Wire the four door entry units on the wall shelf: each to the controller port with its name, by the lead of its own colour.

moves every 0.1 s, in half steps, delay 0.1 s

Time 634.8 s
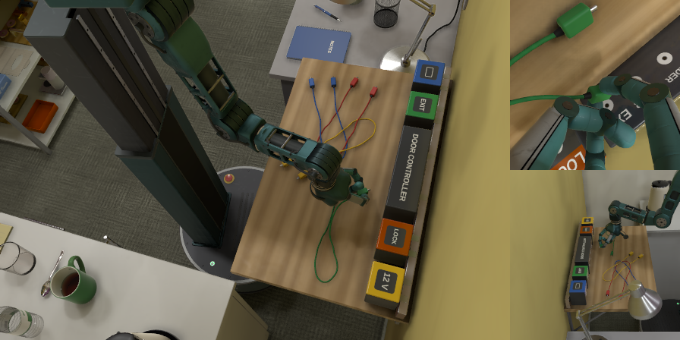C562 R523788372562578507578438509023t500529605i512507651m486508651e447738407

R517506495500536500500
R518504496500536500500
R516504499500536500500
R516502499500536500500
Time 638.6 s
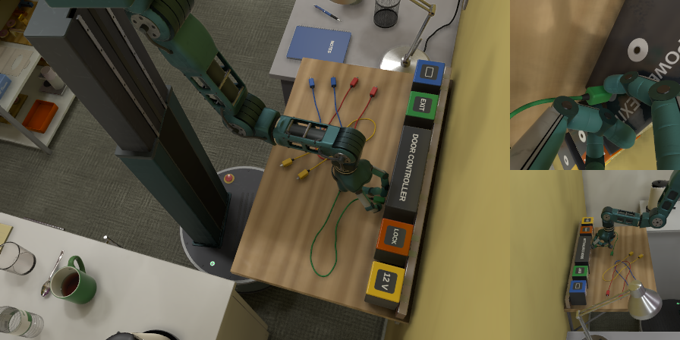C562 R534789369554579471570439463032t500529605i518510648m479512649e456736407

Ri514508504
Ri515508504
Ri515509503
Ri515509503
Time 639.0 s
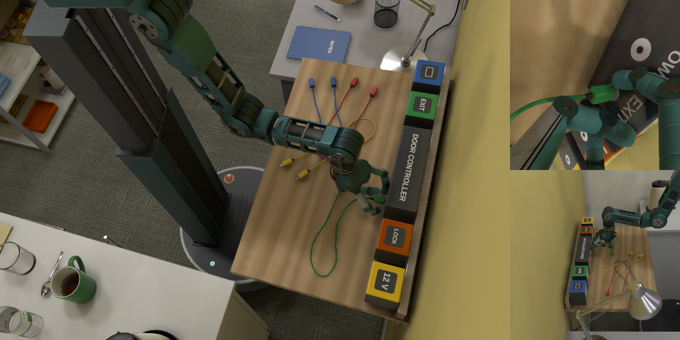C562 R533789369553579471570439463045t500530606i526515650m471517651e455736407

hold
Ri515508502
R510498500500498500500
R506498501500490500500
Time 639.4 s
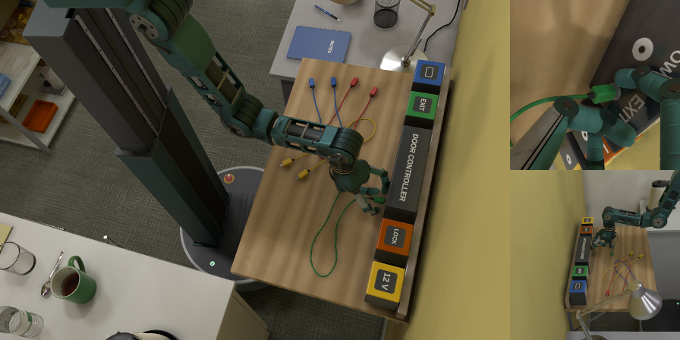C562 R532789369553580472571440463047t500530606i528516650m471517651e455736407

R504498499500482498500i512507502
R500498498500478498500i509505502
R497498496500480498500i504502502
R498498498500486500500i497498502
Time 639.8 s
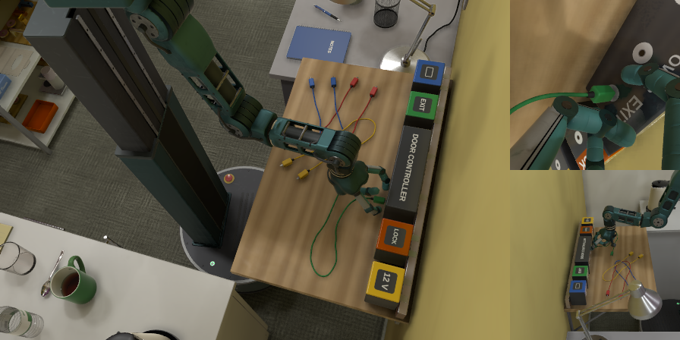C562 R532789369558579480575439474053t500530606i536521652m471517651e454737407

R498500498i493496501
R498500498500500500500m500500501
hold
Ri492495501m507496502
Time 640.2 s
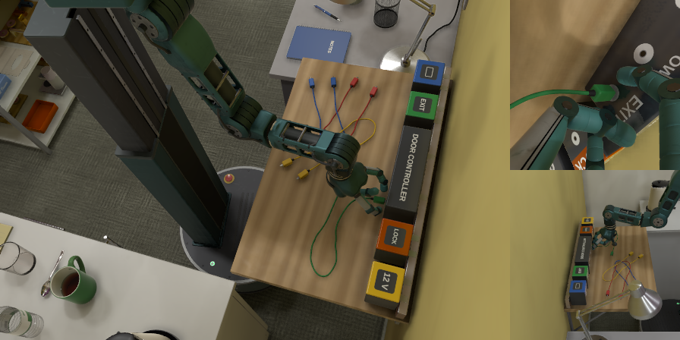C562 R532789369558579481575439475049t500530606i530517653m471517652e454737407

Ri494496502
Ri489494498m510494499
Ri487492495m511493497
Ri487492495m512493496
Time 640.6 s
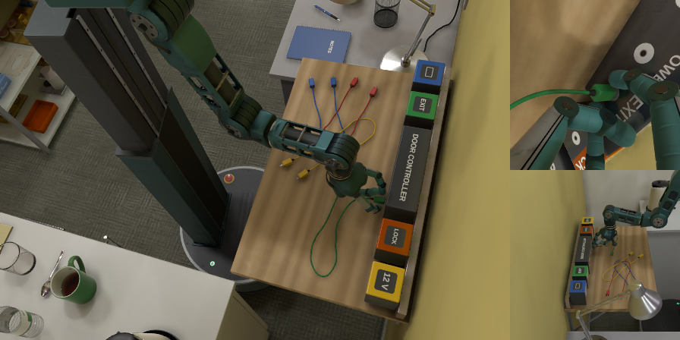C562 R532789369558579481575439475031t500530606i518510652m481511652e454737407

Ri489494496m511494496
Ri490494496m510494496
R500500502i489494495m511494495
hold
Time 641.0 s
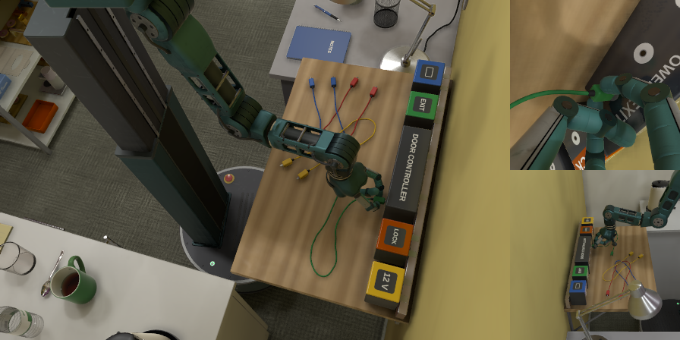C562 R532789369558579481575439475024t500530606i513507651m486508651e454737407

hold
hold
R502500500501500506500
R506500499504502511500
R510500498
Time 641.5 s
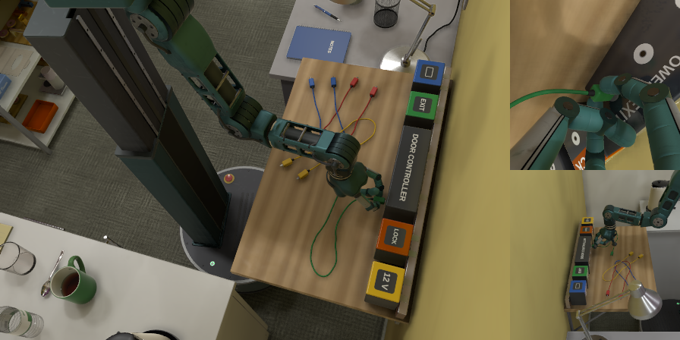C562 R532789369556581481577441475024t500530606i513507651m486508651e456736406

R512500498
R515500495
R521500494
R525500493t500499498
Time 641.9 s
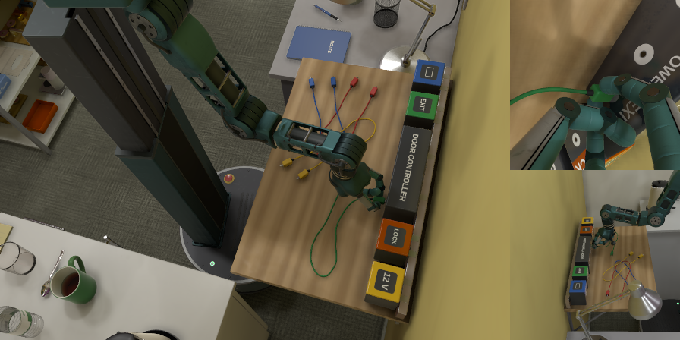C562 R532789369553583482578444473023t500530606i513507651m486508651e458735405

R523500493
Rt500500499
R521500494t500500501
R521502494t500500502
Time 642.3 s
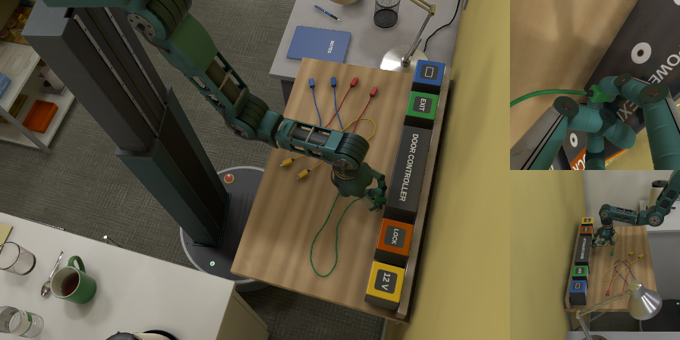C562 R533789368553583482578444473022t500529604i512507650m487508651e459734404

Rt500500502
R519502494
R513502495
R508502498
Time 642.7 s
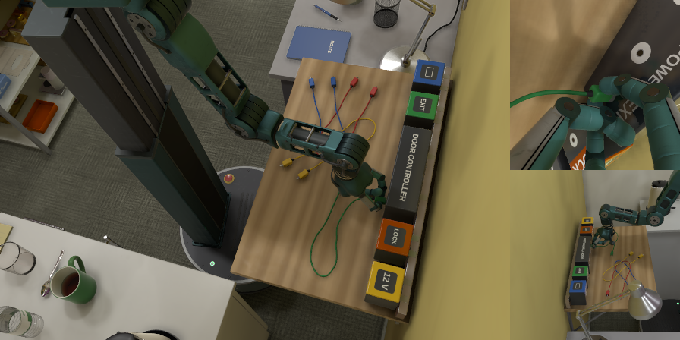C562 R533789368553583482578444473023t500529607i512507650m486508651e459734405

R506502499
R502502500
hold
hold
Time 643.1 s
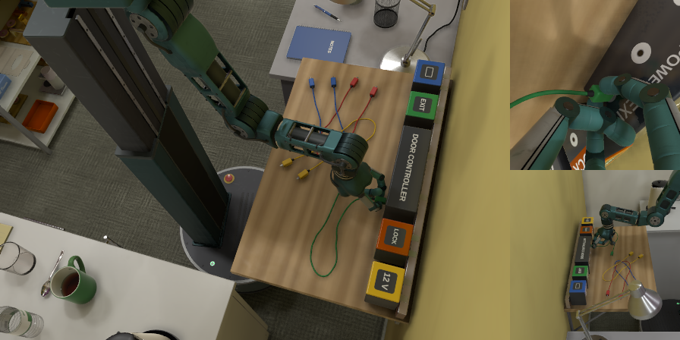C562 R533789368554582482578443473023t500529607i513507651m486508651e458735405

Rt500500499i506503499m494503499
Ri506504499
Ri506504499m494504499
Rt500500501i507504499m493504499
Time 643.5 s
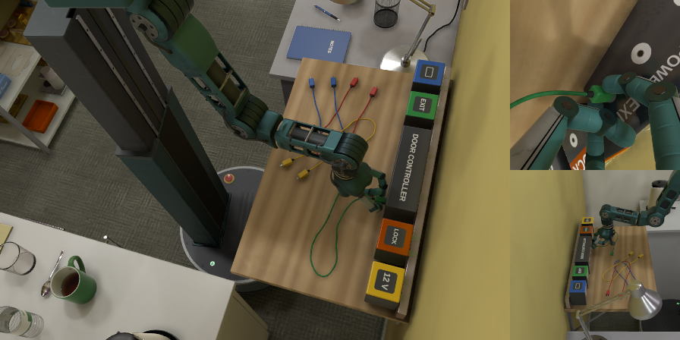C562 R533789368554582482578443473031t500529606i518510650m481511650e458735405

Rt500500501i510506502m490506502
Ri510506503
Ri506504503
Rm498501501
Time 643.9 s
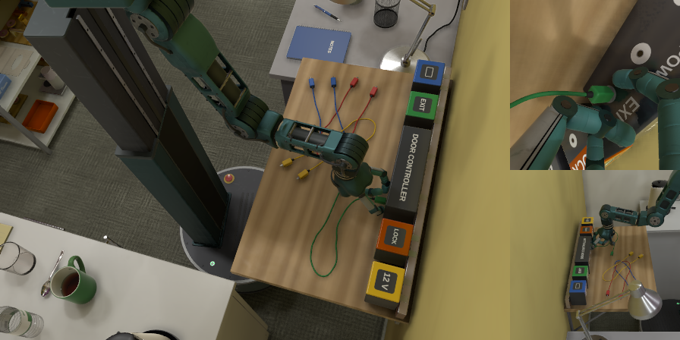C562 R533789368554582482578443473045t500530607i527515651m472516651e458735405

Ri504502502
Ri505503502
Ri506504502
Ri507504501
R502498500500498500500i507504501
R498488500500490500500i507504500
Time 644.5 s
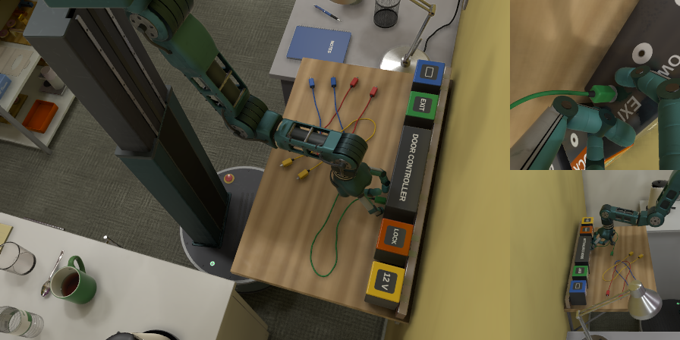C562 R533789368554582483578443474048t500530607i530517653m471517652e457735405

R490478502498480498500i505503500
R480474502498472498500i501500499
R474476503500466498500i496498499
R468480504502462498500i495497500
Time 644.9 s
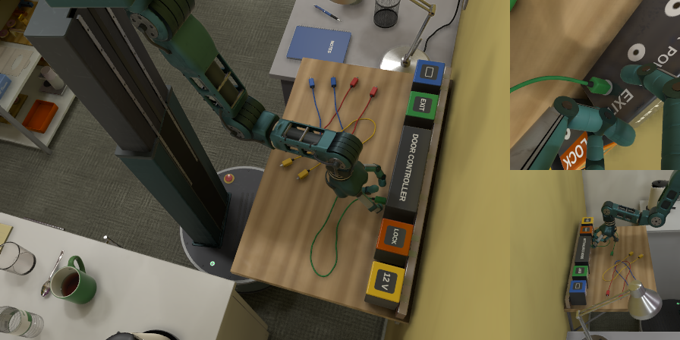C562 R530784369557582493581442490050t500529607i533519652m471517652e454736405

R460486506500460498500
R458490506500460498500
R459492508500462498500
R459492508500462498500
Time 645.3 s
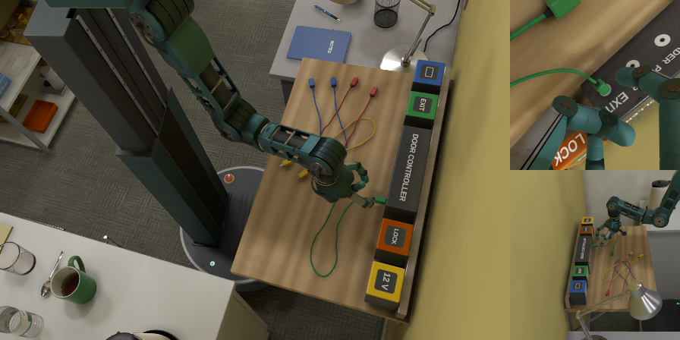C562 R521781371559580510579441514048t500529607i529517653m471517652e449738406

R457494511500462500500
R459496510502460500500
R461496508502460498500
R465494507502462498500
